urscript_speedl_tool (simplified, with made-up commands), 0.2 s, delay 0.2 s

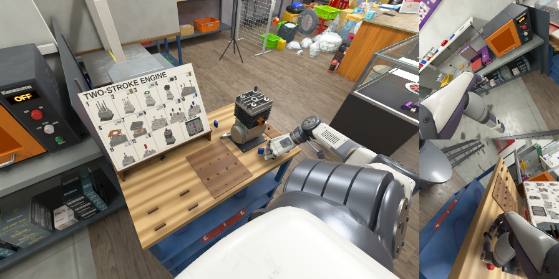R 285 684 532, -14 94 31, -92 0 -40, 14, tips 18 27 107, 18 67 108, 7 44 74, -10 40 66, -22 39 59. L -575 171 -158, 0 100 0, 70 0 -72, 96, tips 15 12 123, 21 -106 124, 4 -106 125, -13 -107 122, -28 -104 102. Base. Head -44 47. Camera 686, 0 73 68, 100 0 0

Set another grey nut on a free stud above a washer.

right: speedl(in_tool([0.000, 0.000, 0.000, 0.00, 0.00, 0.00]), a=5)
right: rq_move(219)
right: set_thumb([0.000, 0.000, 0.000])
right: set_index([0.000, 0.000, 0.000])
right: set_middle([0.000, 0.000, 0.000])
right: set_ring([0.000, 0.000, 0.000])
right: set_little([0.000, 0.000, 0.000])
left: speedl(in_tool([0.000, 0.000, 0.000, 0.00, 0.00, 0.00]), a=5)
left: rq_move(0)
left: set_thumb([0.000, 0.000, 0.000])
left: set_index([0.000, 0.000, 0.000])
left: set_middle([0.000, 0.000, 0.000])
left: set_ring([0.000, 0.000, 0.000])
left: set_little([0.000, 0.000, 0.000])
set_base([0.000, 0.000, 0.00])
set_head([0.00, 0.00])
